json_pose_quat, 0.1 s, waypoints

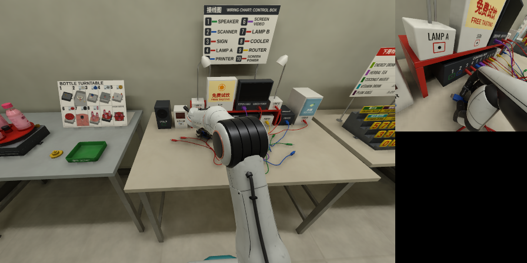R 819 71 4, 32 19 -93, 51 -86 0, 2, tips 25 49 154, 26 81 157, 9 64 90, -15 60 80, -31 59 72. Base. Head -3 37. Camera 29 152 622, 80 -4 -60, -5 -100 0
{"arm": {"position": [0.819, 0.071, 0.004], "rotation": [0.049, -0.947, -0.258, -0.185], "gripper": 0.002, "thumb": [0.025, 0.049, 0.154], "index": [0.026, 0.081, 0.157], "middle": [0.009, 0.064, 0.090], "ring": [-0.015, 0.060, 0.080], "little": [-0.031, 0.059, 0.072]}, "base": [0.000, 0.000, 0.000], "head": [-0.051, 0.644]}

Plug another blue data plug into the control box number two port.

{"arm": {"position": [0.819, 0.072, 0.016], "rotation": [0.045, -0.952, -0.238, -0.185], "gripper": 0.000, "thumb": [0.026, 0.059, 0.150], "index": [0.028, 0.071, 0.152], "middle": [0.009, 0.064, 0.088], "ring": [-0.014, 0.062, 0.079]}, "head": [-0.051, 0.649]}
